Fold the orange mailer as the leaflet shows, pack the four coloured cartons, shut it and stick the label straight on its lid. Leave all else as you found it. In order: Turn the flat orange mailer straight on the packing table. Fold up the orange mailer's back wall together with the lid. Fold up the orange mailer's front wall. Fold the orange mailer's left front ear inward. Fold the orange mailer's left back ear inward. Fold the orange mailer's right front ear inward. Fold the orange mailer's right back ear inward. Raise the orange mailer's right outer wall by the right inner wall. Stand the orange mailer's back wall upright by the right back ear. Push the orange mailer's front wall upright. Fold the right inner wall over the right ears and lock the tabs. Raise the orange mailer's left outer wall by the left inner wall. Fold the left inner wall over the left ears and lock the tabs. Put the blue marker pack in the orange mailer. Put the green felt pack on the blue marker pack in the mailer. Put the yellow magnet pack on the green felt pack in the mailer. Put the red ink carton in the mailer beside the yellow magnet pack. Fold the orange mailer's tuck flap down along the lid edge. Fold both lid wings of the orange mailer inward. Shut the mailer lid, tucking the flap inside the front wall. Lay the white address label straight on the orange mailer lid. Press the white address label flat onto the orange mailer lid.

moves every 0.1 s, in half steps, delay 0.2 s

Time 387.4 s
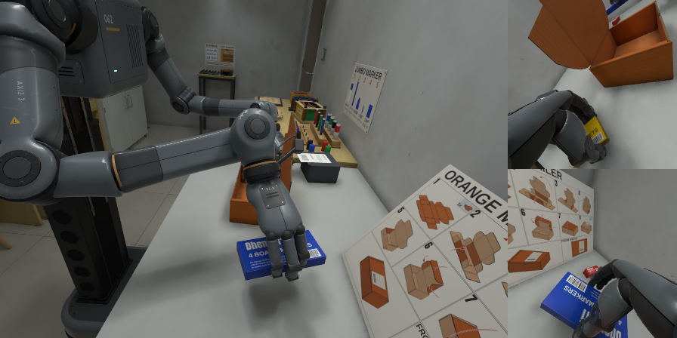C527 R518578332515599505534500406073t516495624i526579625m506590625r484580621e412547332 L531602460500600500438500578046t517485624i526422625m506423625r485424621e433556507

R443502553499462502500e433488482
R447500554502462501500
R457500558502462501500
R469500561502462501500
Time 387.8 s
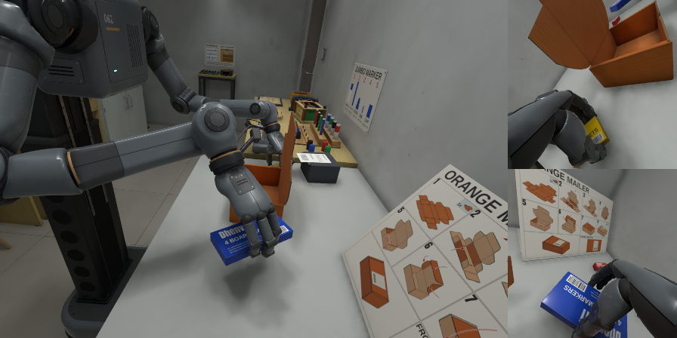C527 R507578342513599508556499417073t517495624i526579625m506590625r485580621e401546328 L531602460500600500438500578046t517485624i526422625m506423625r485424621e433556507

R486500568500462500500
R499500574500462500500
R505500575502462501500e519496493 L502502501
R506500578502462501500e524494492
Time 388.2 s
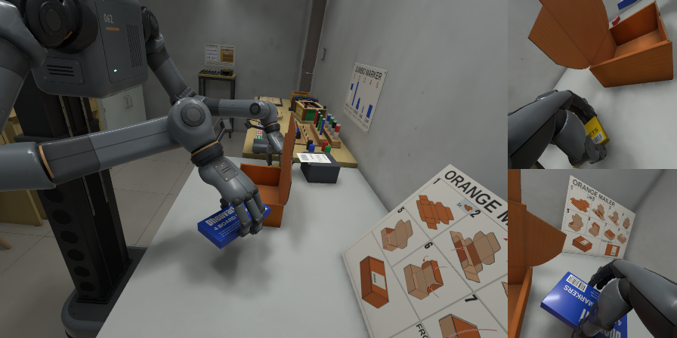C527 R500578355510599512577500437073t517495624i526579625m506590625r485580621e394543326 L531602460500600500438500578046t517485624i526422625m506423625r485424621e433556507

R507500577500462500500
R507500577500462500500
R507500577502464501500
R507500577502466501500
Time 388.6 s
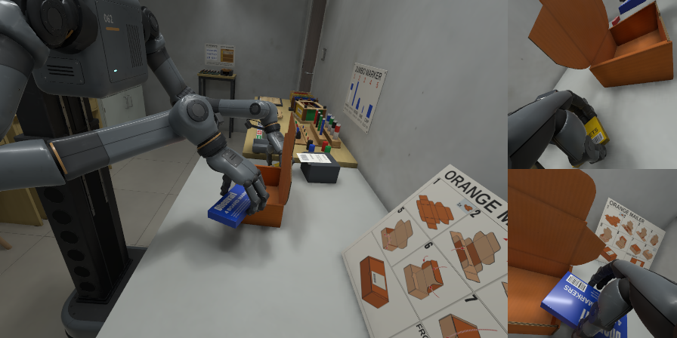C527 R501578372506599514592500461073t517495624i526579625m506590625r485580621e399543325 L531602460500600500438500578046t517485624i526422625m506423625r485424621e433556507

R513498578500470500500
R522500579500478500500t500508501
R532500579
R538502576
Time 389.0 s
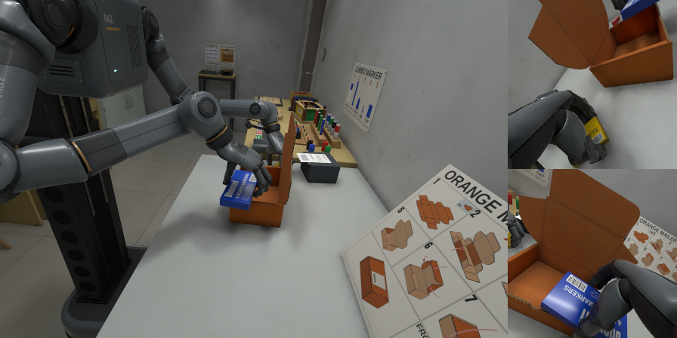C527 R502578388502599515599500485073t517495624i526579625m506590625r485580621e407544327 L531602460500600500438500578046t517485624i526422625m506423625r485424621e433556507

R535516564e550516540
R526532548e532512531
R513552523t501509502i499491499m500499500r500498500
R506566509
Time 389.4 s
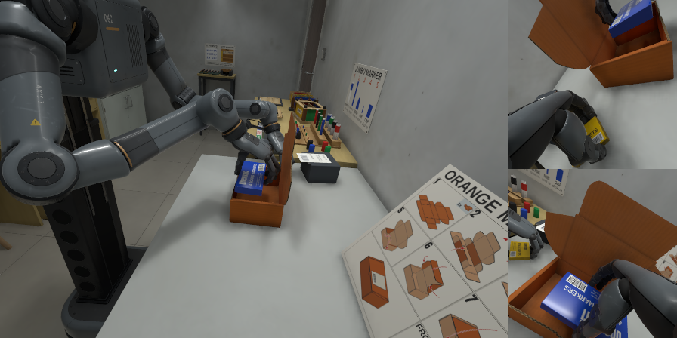C527 R510580405501599515599500490073t517495624i526579625m506590625r485580621e421550338 L531602460500600500438500578046t517485624i526422625m506423625r485424621e433555507

R504572501503498499500
R503566499
R501552498500500500500
R500534500
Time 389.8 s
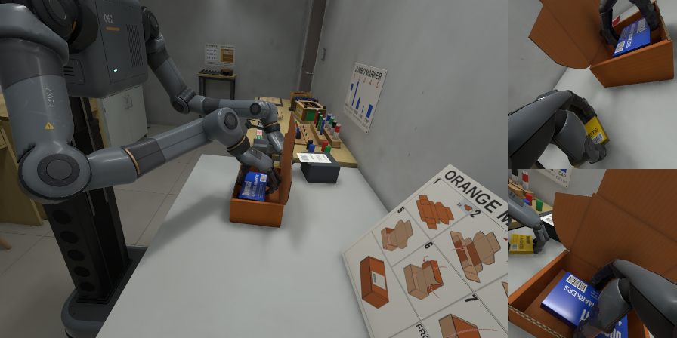C527 R511592408501599516600500490073t517494624i526579625m506589625r485579621e420552341 L531602460500600500438500578046t517485624i526422625m506423625r485424621e433556507

R500516500
hold
hold
R500502500t501507501i499494499r500499500
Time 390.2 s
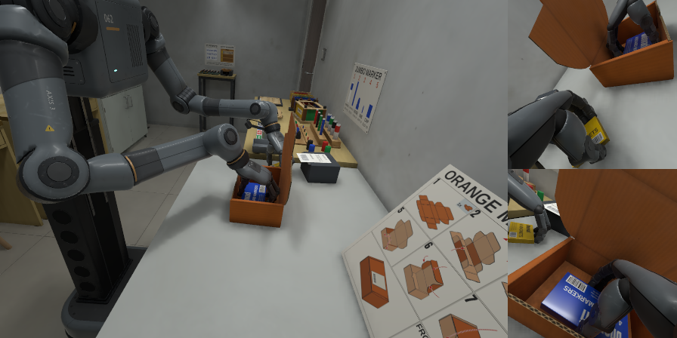C527 R511601408501599516600500490073t517494624i526579625m506589625r485579621e418553342 L531602460500600500438500578046t517485624i526422625m506423625r485424621e433556507

Rt500502501i500498500
Rt500499500i500501500m500501500r500501500
Rt500499500i500501500m500502500r500502500
Rt500499500i500502500m500503500r500503500
R500500500r500502500
